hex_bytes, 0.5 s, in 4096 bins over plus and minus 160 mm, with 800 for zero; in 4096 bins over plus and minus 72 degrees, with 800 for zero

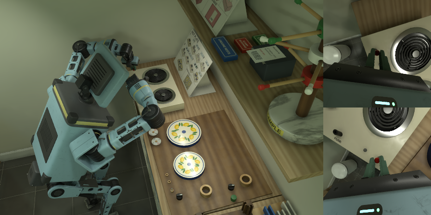R -189 1297 1387, 17 94 30, 86 1 -51, 14. L -271 1295 1707, 10 94 32, 96 -1 -27, 13. Base. Camera 1420, -4 70 71, 100 6 0

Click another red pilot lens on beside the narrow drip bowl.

7C780E874800800800FEE7CF811874800800800FFF801804801
